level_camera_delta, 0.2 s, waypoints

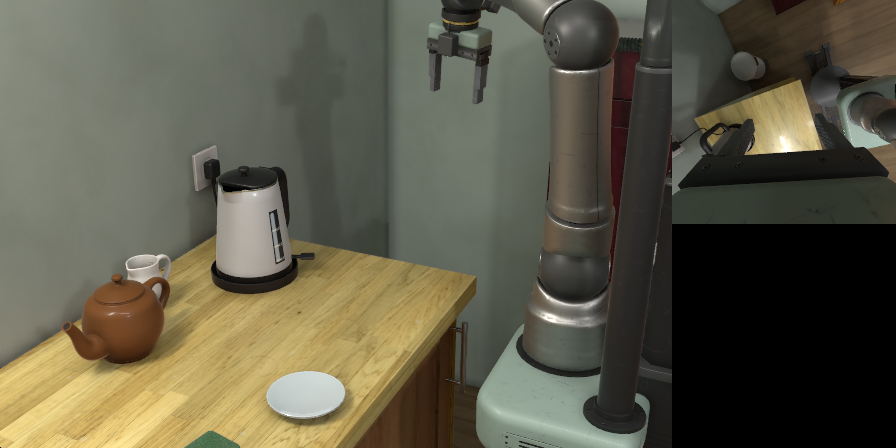R 214 380 1509, -2 99 11, 72 9 -69, 87. Base. Camera 771, -1 39 92, 100 3 0

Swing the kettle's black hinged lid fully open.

R449511500504482500495 B500500500
